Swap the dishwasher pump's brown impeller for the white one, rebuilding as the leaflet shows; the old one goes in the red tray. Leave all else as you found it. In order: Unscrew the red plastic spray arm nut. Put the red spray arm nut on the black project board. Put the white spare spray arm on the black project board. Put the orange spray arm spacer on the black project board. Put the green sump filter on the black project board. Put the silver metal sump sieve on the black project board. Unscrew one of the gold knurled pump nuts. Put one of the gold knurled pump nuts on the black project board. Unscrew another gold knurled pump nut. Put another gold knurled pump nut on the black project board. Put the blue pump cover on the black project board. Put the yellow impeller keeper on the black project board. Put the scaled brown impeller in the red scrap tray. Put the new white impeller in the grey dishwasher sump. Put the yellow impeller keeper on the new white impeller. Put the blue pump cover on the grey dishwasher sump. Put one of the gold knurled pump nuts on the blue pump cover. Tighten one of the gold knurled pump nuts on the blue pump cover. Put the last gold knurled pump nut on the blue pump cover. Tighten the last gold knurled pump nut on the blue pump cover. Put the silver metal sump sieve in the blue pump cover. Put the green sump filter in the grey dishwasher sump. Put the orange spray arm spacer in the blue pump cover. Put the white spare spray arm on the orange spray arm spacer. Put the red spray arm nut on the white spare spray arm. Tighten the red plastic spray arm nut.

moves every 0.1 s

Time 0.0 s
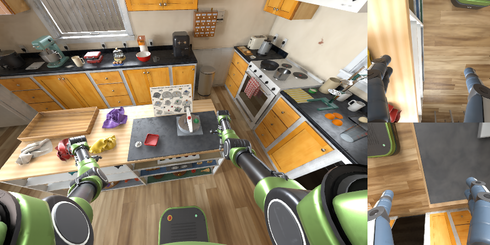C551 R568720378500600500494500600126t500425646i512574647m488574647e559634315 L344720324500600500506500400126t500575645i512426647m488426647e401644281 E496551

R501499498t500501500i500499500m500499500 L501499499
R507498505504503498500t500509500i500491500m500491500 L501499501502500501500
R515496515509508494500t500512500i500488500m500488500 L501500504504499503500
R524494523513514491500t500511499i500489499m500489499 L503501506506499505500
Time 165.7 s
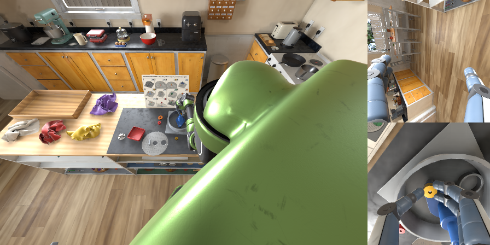C556 R491718418500600500582500443014t500484644i512515646m488516646e516654322 L362669206418557509557582494126t500575645i512426647m488426647e475660193 E446556

R501498498500448500500
R501498498500439500500
R501498498500435501500
R501498498500434501500
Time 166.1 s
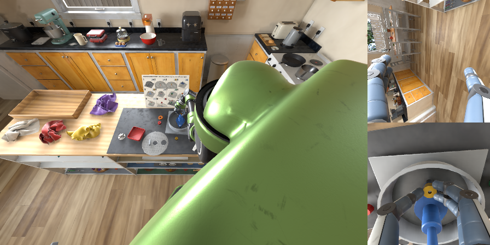C556 R491718418501600501600499506014t500483645i512515646m488515646e516649332 L362669206418557509557582494126t500575645i512426647m488426647e475660193 E446556

R501498498499434501500
R501498498499434500500
R501498498499437500500
R501498498499455500500
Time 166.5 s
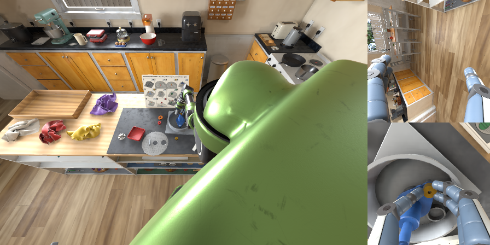C556 R491718418500600501571499571014t500483645i512514646m488515646e514638346 L362669206418557509557582494126t500575645i512426647m488426647e475660193 E446556

R501498498499475500500
hold
hold
hold
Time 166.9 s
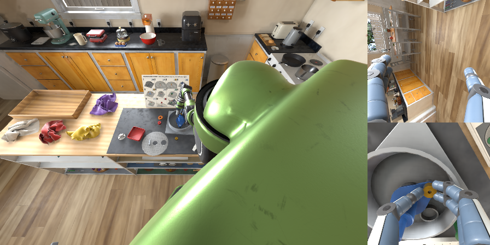C556 R491718418500600500560500580014t500483645i512515646m488515646e513634350 L362669205418557509557582494126t500575645i512426647m488426647e475660192 E446556

hold
R501498499500502500500t500508497i500494498m500494498
R501498499500507500500t500499500i500499500m500499500
R501498499500527500500t500499500i500501500m500501500
R500499499500549500500t500498500i500503500m500503500
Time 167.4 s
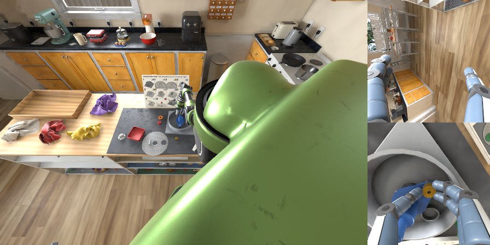C556 R492718418500600500567500574018t500480645i512515646m488516647e513636349 L362669205418557509557582494126t500575645i512426647m488426647e475660192 E446556

R500499499500565500500t500498500i500504500m500504500
R500499499500572501500
R500498499501574501500
R499498499501575501500i500503500m500502500
